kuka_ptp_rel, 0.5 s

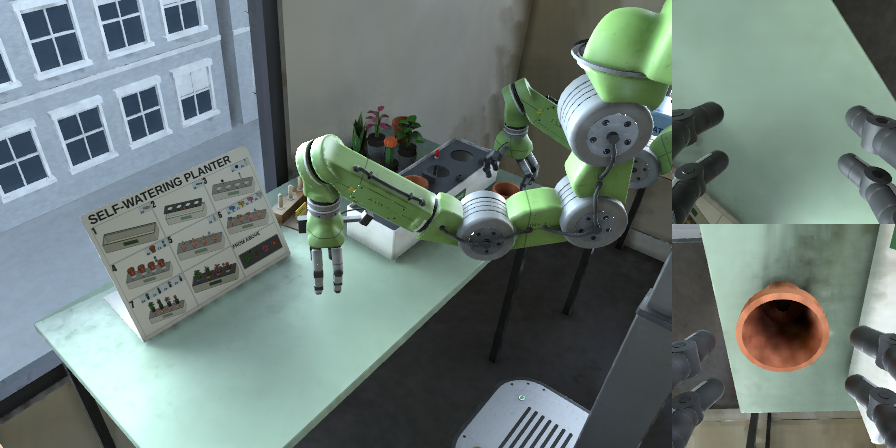R joints -1 -42 71 79 118 137 126, 384 -234 915, 0 -17 -99, 100 0 0, 86, tips 18 -51 146, 18 51 146, -18 51 147, -18 -51 146. L joints 35 -8 68 58 106 164 30, 429 446 999, 0 0 -100, -76 65 0, 78, tips 18 47 146, 18 -47 147, -18 -47 147, -18 47 147. Torso joints 772. Base. Camera -139 1027 1744, 54 -58 -61, -73 -68 0

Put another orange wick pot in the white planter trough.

R: PTP_REL {A1 0.14, A2 3.40, A3 -7.47, A4 0.27, A5 3.84, A6 -5.87, A7 4.91}
R: GRIP(60.7)
R: SET_thumb({thumb_x 0.0, thumb_y 12.5, thumb_z 0.0})
R: SET_index({index_x 0.0, index_y -18.2, index_z -1.0})
R: SET_middle({middle_x 0.0, middle_y -16.9, middle_z -1.0})
R: SET_ring({ring_x 0.0, ring_y 18.1, ring_z -1.0})
L: GRIP(77.4)
